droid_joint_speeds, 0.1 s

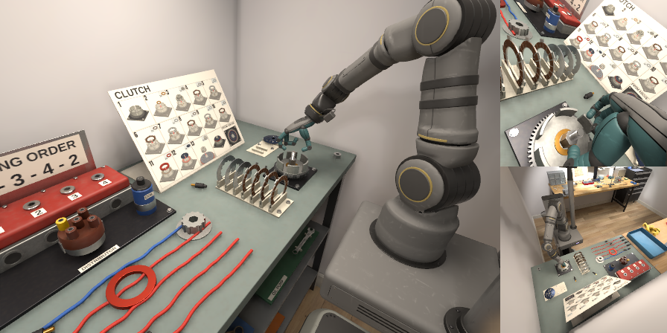R joints 35 11 -2 118 44 47 -81, 408 -139 84, -13 12 -98, 95 31 -9, 30, tips 13 10 91, 13 70 91, 5 36 62. Torso joints 493. Base. Camera 121 536 452, 48 -72 -51, -82 -57 3

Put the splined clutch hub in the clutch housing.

[0.00, -0.01, 0.00, 0.00, -0.01, 0.01, 0.01, 0.63, 0.000, 0.000, 0.000, 0.000, 0.000, 0.000, 0.000, 0.000, 0.000, 0.000, 0.000, 0.000, 0.00]
